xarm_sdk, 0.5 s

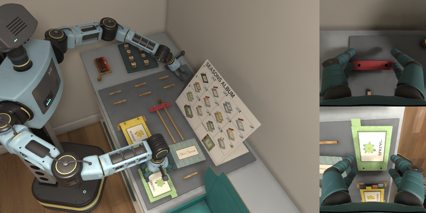R 599 -206 102, 0 0 -100, -86 -50 0, 78, tips 19 -47 131, 19 47 131, -19 47 131, -19 -47 131. L 658 475 40, 50 30 -81, 52 -86 0, 76, tips 19 47 131, 19 -46 131, -19 -55 130, -19 55 130. Base. Camera 630 -654 1132, -5 61 -79, 99 12 4
right.set_servo_cartesian([599.4, -205.9, 101.5, 180.0, -0.2, -59.8])
right.set_gripper_position(591)
right.move_thumb(18.6, -47.1, 131.0)
right.move_index(18.6, 46.8, 131.1)
right.move_middle(-18.6, 47.2, 131.2)
right.move_ring(-18.6, -46.9, 131.0)
left.set_servo_cartesian([658.1, 475.0, 39.9, 179.8, -36.0, 31.2])
left.set_gripper_position(579)
left.move_thumb(18.7, 46.6, 131.0)
left.move_index(18.6, -45.7, 131.2)
left.move_middle(-18.6, -54.6, 129.9)
left.move_ring(-18.6, 54.6, 130.0)
base.move(0.0, 0.0, 0.0)

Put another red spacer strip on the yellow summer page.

right.set_servo_cartesian([599.1, -206.1, 101.7, 180.0, -0.3, -59.8])
right.set_gripper_position(593)
right.move_index(18.6, 47.3, 131.4)
right.move_middle(-18.6, 46.9, 130.7)
right.move_ring(-18.6, -46.3, 131.3)
left.set_servo_cartesian([658.4, 475.1, 65.4, 179.8, -36.1, 31.2])
left.set_gripper_position(594)
left.move_thumb(18.7, 47.2, 130.9)
left.move_index(18.6, -47.2, 130.9)
left.move_middle(-18.6, -34.6, 130.9)
left.move_ring(-18.6, 35.0, 130.0)
